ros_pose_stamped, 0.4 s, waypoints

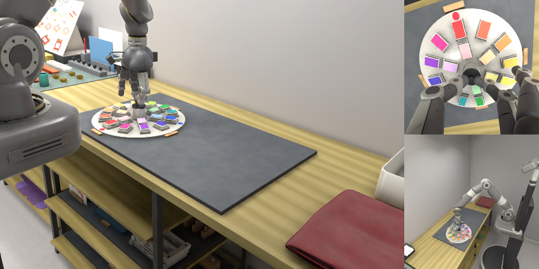R 564 212 90, 0 0 -100, 37 93 0, 10, tips 0 -18 175, 30 95 176, 0 15 177, -30 95 176. Base. Camera -212 -668 492, 72 56 -41, 63 -78 4
pose: {position: {x: 0.5636, y: 0.2118, z: 0.0902}, orientation: {x: -0.189, y: -0.982, z: -0.002, w: 0.002}}
gripper: {position: 0.0095}
thumb: {thumb_x: 0.0000, thumb_y: -0.0183, thumb_z: 0.1753}
index: {index_x: 0.0303, index_y: 0.0950, index_z: 0.1758}
middle: {middle_x: 0.0000, middle_y: 0.0145, middle_z: 0.1775}
ring: {ring_x: -0.0303, ring_y: 0.0951, ring_z: 0.1760}
base: {forward: 0.0000, left: 0.0000, turn_left: 0.000}

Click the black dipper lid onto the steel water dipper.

pose: {position: {x: 0.5635, y: 0.2118, z: 0.0844}, orientation: {x: -0.188, y: -0.982, z: -0.003, w: 0.001}}
gripper: {position: 0.0000}
thumb: {thumb_x: 0.0000, thumb_y: -0.0076, thumb_z: 0.1713}
index: {index_x: 0.0303, index_y: 0.0949, index_z: 0.1758}
middle: {middle_x: 0.0000, middle_y: -0.0013, middle_z: 0.1713}
ring: {ring_x: -0.0303, ring_y: 0.0950, ring_z: 0.1760}
base: {forward: 0.0001, left: 0.0000, turn_left: 0.000}
